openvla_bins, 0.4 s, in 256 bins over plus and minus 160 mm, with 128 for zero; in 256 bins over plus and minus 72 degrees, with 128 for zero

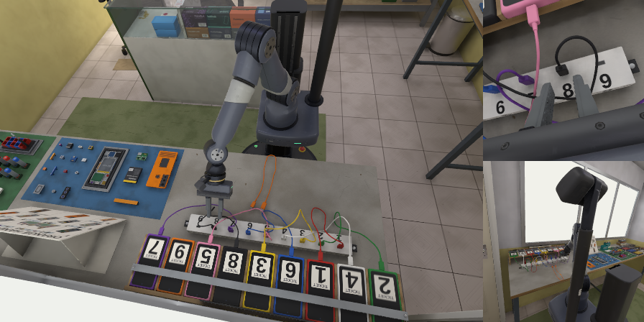R -92 182 884, -4 95 31, -98 -9 15, 28. Base. Camera 908, -8 -54 -84

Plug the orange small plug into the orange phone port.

131 86 101 145 131 126 64 128 128 128
